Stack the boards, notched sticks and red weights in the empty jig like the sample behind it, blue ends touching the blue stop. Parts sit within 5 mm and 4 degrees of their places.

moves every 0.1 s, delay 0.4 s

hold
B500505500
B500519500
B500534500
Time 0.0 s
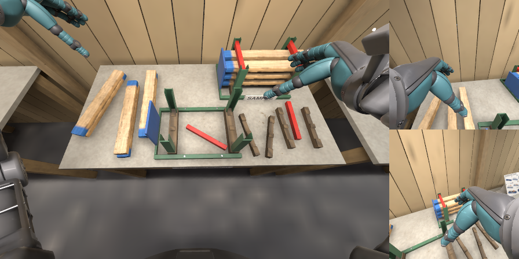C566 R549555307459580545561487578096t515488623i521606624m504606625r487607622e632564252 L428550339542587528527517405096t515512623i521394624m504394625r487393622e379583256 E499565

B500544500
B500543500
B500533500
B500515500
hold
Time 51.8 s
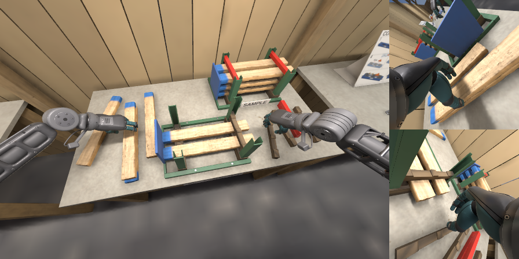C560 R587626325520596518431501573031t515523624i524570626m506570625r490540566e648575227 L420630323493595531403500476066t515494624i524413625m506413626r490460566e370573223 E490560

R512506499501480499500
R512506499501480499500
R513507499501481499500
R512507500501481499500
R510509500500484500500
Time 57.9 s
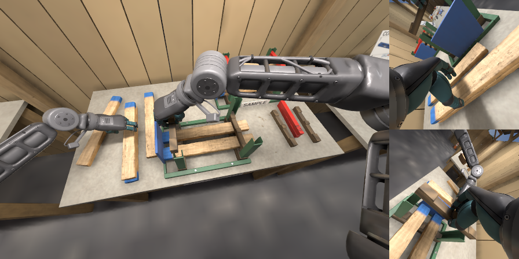C560 R481594310496597523402500482017t515530624i524562626m507562625r490542556e594541288 L420630323493595531403500476066t515494624i524413625m506413626r490460566e370573223 E490560

R506516498 L502517496
R502518499 L502522498t500495500i500505500m500505500
R499515502 L501520500501500500500t500496500i500505500m500505500
R499511504 L500514500t500496500i500505500m500505500
R500510503 L500507500t500501500i500505500m500505500
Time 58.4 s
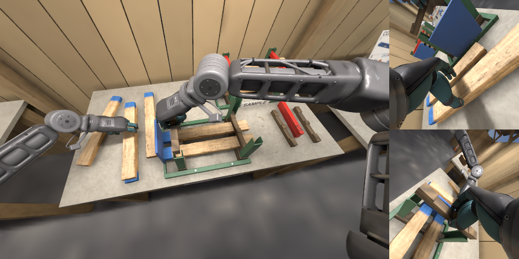C560 R482597309495598519402498480017t515530624i524562626m507562625r490542556e595543288 L421634322493595531403500476059t515490624i524417625m506416626r490460566e370574222 E490560

R500513501502500501500 Lt500499500i500501500m500501500
R500520499505500501500e501500500 Lt501491500i499503500m500503499r500500499
R500526498507500501500e500499500 Lt501483498i499505499m500505498r500500497
R500526499505500501500e499501501 Lt502480497i499508499m500508498
R500524500 Li499509499r500500497
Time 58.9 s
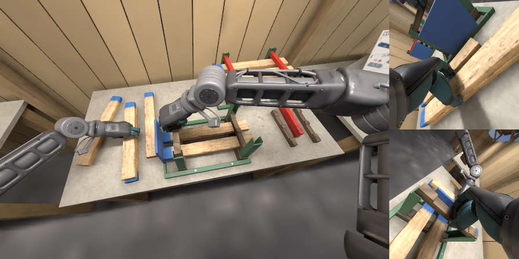C560 R482604310494598520402498480017t516530624i524562626m507562625r490542556e595546289 L421640322493595532403501476053t515490624i524422626m506422626r490460566e371577223 E490560

R500522500 Lt501481498i499511499m499511498r500500497
R500523500 Lr500500497
R500527500 Lr500500497
R500530501
R500525500e495506503 Lt502480497m500510498r500499497
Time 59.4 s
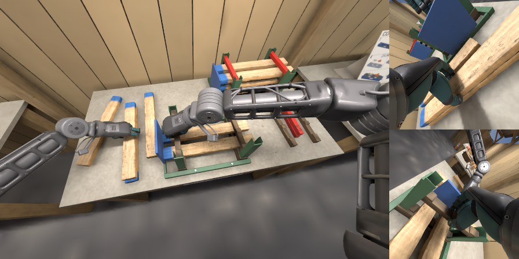C560 R482618310493596526402498480017t516530624i524562626m507562625r490542556e595548290 L421641322493595531403501476050t515486624i523422625m506422625r490460562e371577223 E490560

R500518500t501513497i499493498m499494498r500501500
R500511501t500504499i500498499m500498499
R500508501t500499500i500501500m500501500r500499500 Lr500499499
Rt500497500i500503500m500503500r500499500
Rt500496500i500505500m500505500
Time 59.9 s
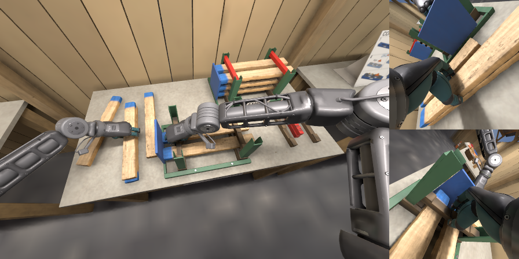C560 R482630310493596526402498480017t516530624i524562626m506562625r490543556e593552291 L421640322493595531403500476050t515487625i523422626m506422626r490459557e371577223 E490560

Rt500494500i500507500m500506500r500499504
Rt500497500r500498506
Ri500502500r500498506
Rr500500505
Rr500500504
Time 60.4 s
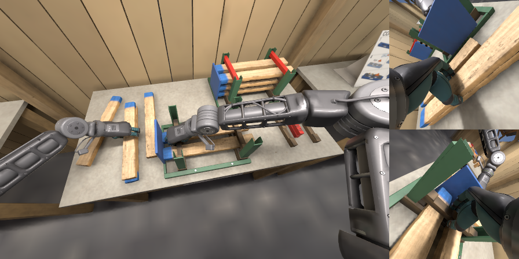C560 R482632310493596526402498480028t515525624i524568626m506568625r490542557e592554292 L421640322493595531403500476050t515487625i523422626m506422626r490458556e371577223 E490560

L499501500
hold
hold
hold
R501495500 L500495499
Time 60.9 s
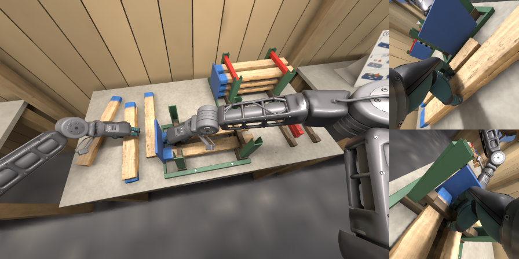C560 R482632310493596526402498480031t515523624i524570626m506570625r490540566e592554292 L421640322493595532403501476050t515487625i523422626m506422626r490458556e371577223 E490560

R502488500 L501488499500499500500t501481497r499499499
R509480501 L503474501500497500500
R519476504 L506462502500495501500e498484498
R534480507 L512451502500490501500e498478499
R545487509501501499500 L517447501499486501500
R553492510e544506476 L520446501499484501500
R555494510e545508472 L520446501500484501500
